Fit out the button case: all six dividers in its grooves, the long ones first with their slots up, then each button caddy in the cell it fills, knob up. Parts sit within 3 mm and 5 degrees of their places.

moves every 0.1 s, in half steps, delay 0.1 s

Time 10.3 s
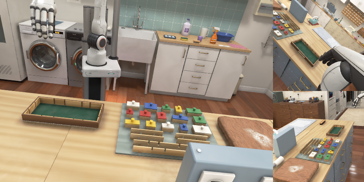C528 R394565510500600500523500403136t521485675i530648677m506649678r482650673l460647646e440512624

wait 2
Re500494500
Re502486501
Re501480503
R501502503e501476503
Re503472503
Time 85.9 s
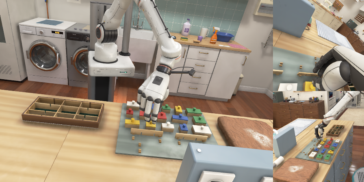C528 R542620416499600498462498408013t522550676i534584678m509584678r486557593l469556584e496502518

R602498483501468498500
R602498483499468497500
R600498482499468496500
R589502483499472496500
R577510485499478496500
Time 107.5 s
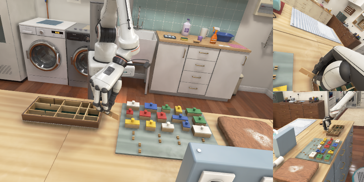C528 R475617422497600498432496426000t521557676i534575678m509577678r486559580l469559572e471489528

R410500519500536506500
R410500519501536504500
R410500519501538504500
R410500519501538504500
R410498519501536504500
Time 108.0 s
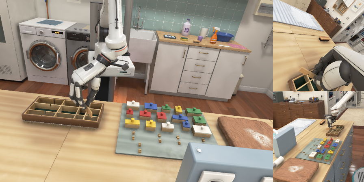C528 R450617426494600499412495454000t521557676i534575678m509577678r486560579l469559572e467490526

R410500519501536504500
R410500519501538504500
R410500519502538505500
R411500517502536505500
R413502518502534505500
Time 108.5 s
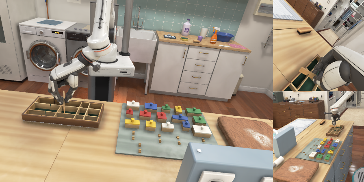C528 R426617431493600503401493486000t521557676i534575678m509577678r486560579l469559572e462492521

R422508517501528504500
R438516514501520504500
R461526509501512504500
R482528504
R495518502
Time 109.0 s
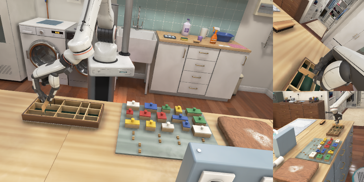C528 R412622434491600505400491502000t521557676i534575678m509577678r486560579l469559572e457495515

hold
hold
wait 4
R501498503
hold
hold
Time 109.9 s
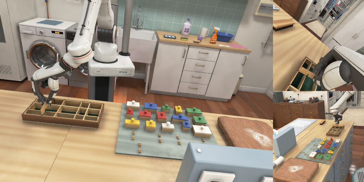C528 R412623434491599505400490502000t521557676i534575678m509577678r486560579l469559572e457496514

hold
R499500502500504500500
R499502504497512501500
R499504504499512504500
R499504502501504503500
R503504499502498501500
